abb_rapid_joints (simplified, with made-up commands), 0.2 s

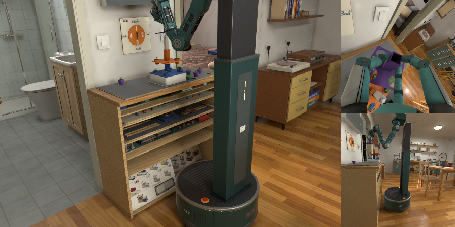R joints -19 23 138 -35 -104 119, 489 -52 1208, 34 -78 -54, -88 -46 11, 26, tips 0 -30 154, 15 8 155, -14 8 154. Torso joints 769. Base. Camera -976 1150 1307, 72 -59 -37, -65 -76 -4
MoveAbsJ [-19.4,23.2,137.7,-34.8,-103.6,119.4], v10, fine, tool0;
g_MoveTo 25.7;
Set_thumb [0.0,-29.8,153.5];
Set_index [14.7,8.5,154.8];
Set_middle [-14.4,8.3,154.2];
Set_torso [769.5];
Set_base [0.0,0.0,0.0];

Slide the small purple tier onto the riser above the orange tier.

MoveAbsJ [-28.6,27.7,134.2,-53.6,-106.3,125.4], v400, fine, tool0;
g_MoveTo 10.7;
Set_thumb [0.0,-11.4,146.7];
Set_index [8.0,4.2,151.9];
Set_middle [-6.1,3.4,150.0];
